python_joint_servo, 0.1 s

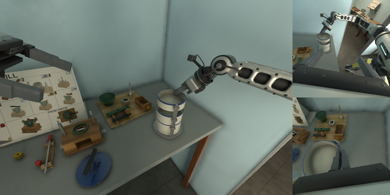R joints 86 52 -83 89 -84 53 -13, 584 -181 182, 45 50 -74, 74 -68 0, 5. L joints 53 41 -1 118 -64 97 -13, 346 154 374, 8 -88 -47, -100 -9 0, 110. Torso joints 394. Base. Head -4 34. Camera 128 -6 466, 83 -6 -56, -7 -100 0
right.servo_j([1.502, 0.899, -1.440, 1.557, -1.463, 0.928, -0.219])
right.gripper.move(0.005)
left.servo_j([0.930, 0.715, -0.015, 2.062, -1.123, 1.700, -0.228])
left.gripper.move(0.110)
torso.move(0.394)
base.move(0.000, 0.000, 0.000)
head.move(-0.071, 0.594)

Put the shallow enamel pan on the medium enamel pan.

right.servo_j([1.467, 0.902, -1.448, 1.561, -1.478, 0.892, -0.225])
right.gripper.move(0.000)
left.servo_j([0.929, 0.715, -0.013, 2.063, -1.122, 1.700, -0.228])
